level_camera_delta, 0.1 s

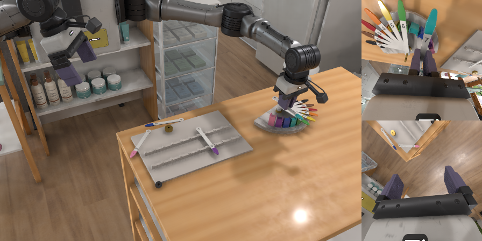R -242 432 725, 34 94 -2, -14 3 -99, 94. L 334 662 892, -6 99 12, -87 1 -49, 11. Base. Camera 768, 0 64 77, 100 0 0

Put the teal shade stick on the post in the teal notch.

R500500500 L520502520500520501489 B500500500
